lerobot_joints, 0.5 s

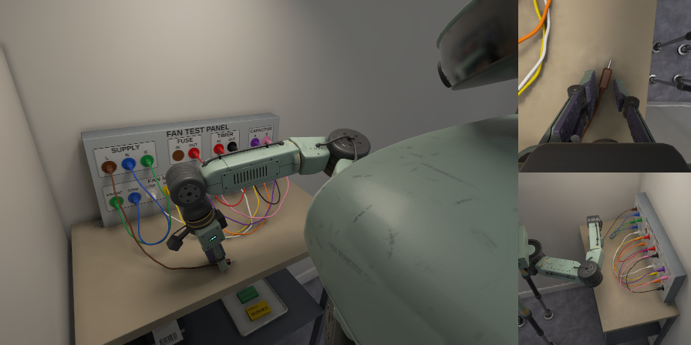R joints 44 108 -85 127 105 -100 171, 578 69 24, 1 -29 -96, -100 -3 0, 26. Torso joints 611. Base. Camera 122 272 529, 74 -49 -46, -52 -85 7
{"j1.pos": 43.8, "j2.pos": 108.0, "j3.pos": -85.4, "j4.pos": 126.9, "j5.pos": 104.5, "j6.pos": -99.7, "j7.pos": 171.2, "grip.pos": 22, "t1.pos": 611.3, "forward.pos": 0.0, "left.pos": 0.0, "turn_left.pos": 0.0}

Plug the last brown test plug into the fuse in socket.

{"j1.pos": 43.8, "j2.pos": 108.0, "j3.pos": -85.4, "j4.pos": 126.9, "j5.pos": 104.5, "j6.pos": -99.6, "j7.pos": 171.2, "grip.pos": 0, "t1.pos": 611.3, "forward.pos": 0.0, "left.pos": 0.0, "turn_left.pos": 0.0}
